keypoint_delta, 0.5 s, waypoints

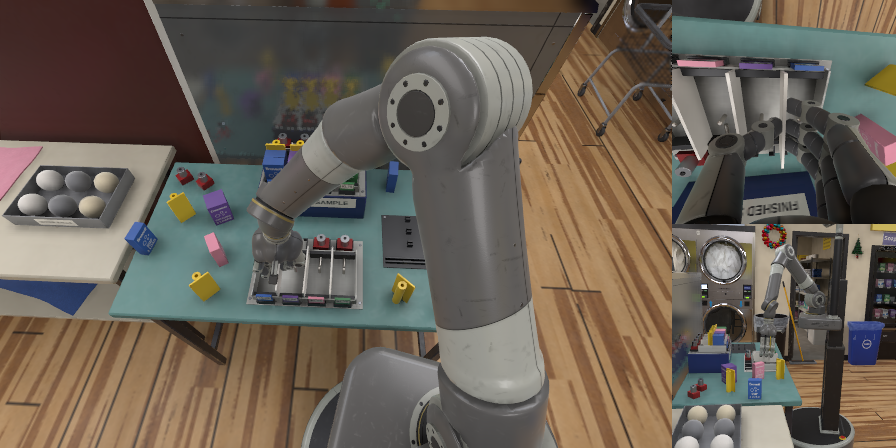R -148 761 386, -12 99 7, -99 -13 5, 0, tips 0 -13 176, 30 9 178, 0 9 178, -30 10 178. Base. Head 15 56. Camera 1704, 0 83 56, 100 0 0

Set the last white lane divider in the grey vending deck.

R500518511499502485499502485t500514494i500492496m500494498r500494497 B500500500
